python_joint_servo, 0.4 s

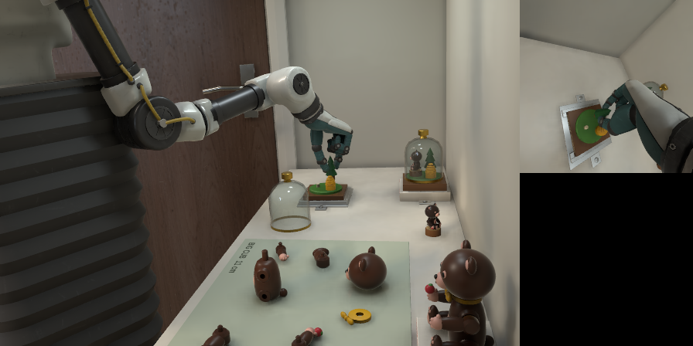R joints 14 3 85 -4 -62 11, 531 -274 74, 1 -1 -100, 98 -18 2, 6, tips 15 32 124, 16 61 124, 7 45 63, -10 43 56, -22 42 51. Torso joints 441. Base. Camera -344 -1028 371, 64 73 -25, 73 -67 -9
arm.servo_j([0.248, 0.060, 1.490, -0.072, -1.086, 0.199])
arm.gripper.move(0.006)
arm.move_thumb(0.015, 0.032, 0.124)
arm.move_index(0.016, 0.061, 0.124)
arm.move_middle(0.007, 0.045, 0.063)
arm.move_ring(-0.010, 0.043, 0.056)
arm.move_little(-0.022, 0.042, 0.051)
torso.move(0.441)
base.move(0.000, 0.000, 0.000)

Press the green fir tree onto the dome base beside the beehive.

arm.servo_j([0.245, 0.060, 1.474, -0.073, -1.068, 0.200])
arm.gripper.move(0.000)
arm.move_thumb(0.016, 0.046, 0.119)
arm.move_index(0.017, 0.049, 0.120)
